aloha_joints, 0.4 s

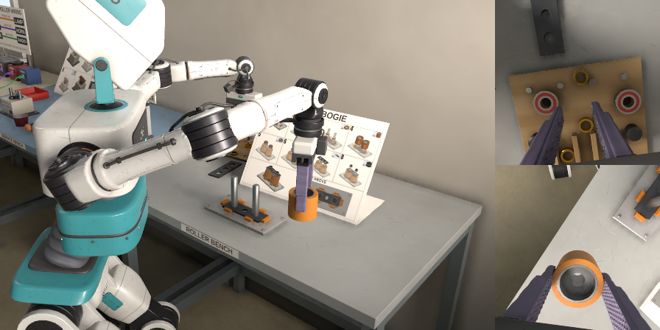R joints 116 16 -107 68 -64 92 -114, 537 -97 967, 0 0 -100, 29 96 0, 69. L joints 120 79 -118 72 -84 93 -133, 416 599 873, 0 -1 -100, -82 58 -1, 44. Torso joints 259. Base. Camera 358 -1155 1519, 4 92 -40, 100 -4 1
[2.090, 1.372, -2.058, 1.257, -1.472, 1.627, -2.321, 0.34, 2.021, 0.284, -1.862, 1.189, -1.113, 1.597, -1.996, 0.54, 0.259, 0.000, 0.000, 0.000]

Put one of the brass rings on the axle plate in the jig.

[2.019, 1.276, -2.089, 1.014, -1.414, 1.560, -2.472, 0.34, 2.024, 0.283, -1.860, 1.187, -1.110, 1.602, -1.997, 0.46, 0.259, 0.000, 0.000, 0.001]
